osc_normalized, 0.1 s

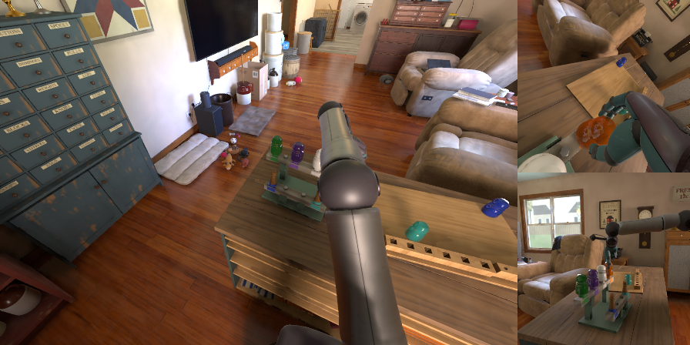R 701 123 226, -2 -2 -100, 41 -91 1, 47, tips 16 15 124, 23 76 125, 6 79 126, -10 43 56, -22 41 51. Base. Camera 20 189 735, 66 30 -69, 41 -91 0

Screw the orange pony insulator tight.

[-0.003, 0.003, 0.000, 0.008, 0.011, 0.324, -0.03, 0.000, 0.000, 0.000, 0.000, 0.008, 0.000, 0.000, 0.000, 0.000, 0.000, 0.000, 0.000, 0.000, 0.000, 0.000, 0.000, 0.000, 0.000]
